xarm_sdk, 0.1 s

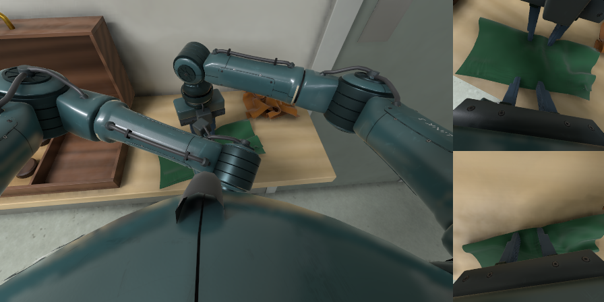R 474 23 864, 0 -1 -100, 28 -96 1, 36. L 364 -1 867, 53 16 -83, 28 -96 0, 34. Base. Head -5 55. Camera 101 -6 1306, 57 -5 -82, -9 -100 0
right.set_servo_cartesian([473.6, 22.9, 864.3, 179.5, 0.2, 16.1])
right.set_gripper_position(278)
left.set_servo_cartesian([364.2, -0.8, 867.0, -179.8, -33.5, 16.4])
left.set_gripper_position(259)
base.move(0.0, 0.0, 0.0)
head.move(-5.1, 55.0)

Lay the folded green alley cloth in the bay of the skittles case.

right.set_servo_cartesian([473.7, 22.8, 863.4, 179.5, 0.3, 16.1])
right.set_gripper_position(201)
left.set_servo_cartesian([364.2, -0.8, 865.1, -179.8, -33.5, 16.4])
left.set_gripper_position(182)
